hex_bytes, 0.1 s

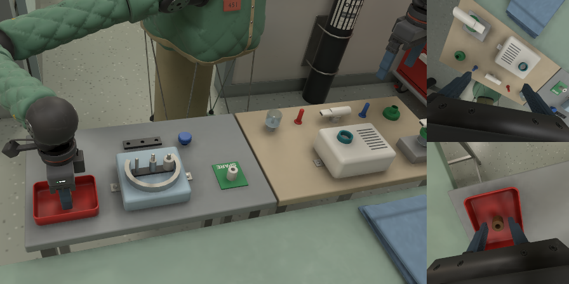R -227 719 558, 0 100 0, -30 0 95, 44. L 510 500 850, 0 100 0, -80 0 -60, 110. Camera 752, 8 68 72, 99 -12 0

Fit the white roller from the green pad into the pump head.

8058007CE80080080099F8007FF800800800800000
